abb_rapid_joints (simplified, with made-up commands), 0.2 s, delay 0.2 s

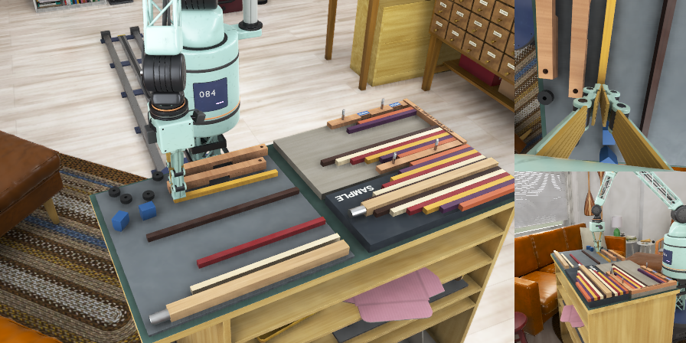R joints 22 41 115 -1 23 -112, 670 -256 44, 0 0 -100, 100 1 0, 4. Torso joints 100. Camera 1735 -456 927, -74 29 -61, 37 93 0
MoveAbsJ [21.7,41.3,115.4,-0.7,23.3,-111.6], v10, fine, tool0;
g_MoveTo 4.3;
Set_torso [99.7];

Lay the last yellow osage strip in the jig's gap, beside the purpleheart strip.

MoveAbsJ [21.7,40.1,115.4,-0.7,24.4,-111.6], v60, fine, tool0;
g_MoveTo 18.5;
